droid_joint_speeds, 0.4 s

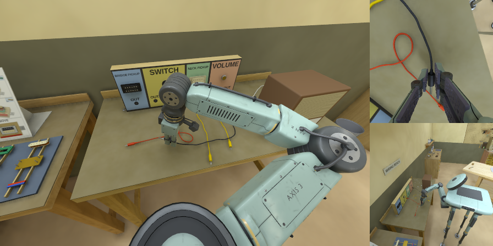R joints 67 97 -68 135 106 -91 0, 570 39 63, 13 12 -98, -94 32 -9, 13. Torso joints 611. Base. Head -2 45. Camera 238 -3 484, 71 -2 -70, -3 -100 0

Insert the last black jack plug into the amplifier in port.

[0.37, 0.08, 0.42, 0.07, 0.17, -0.22, -0.15, 1.00, 0.001, 0.000, 0.000, 0.000, 0.00, 0.00]
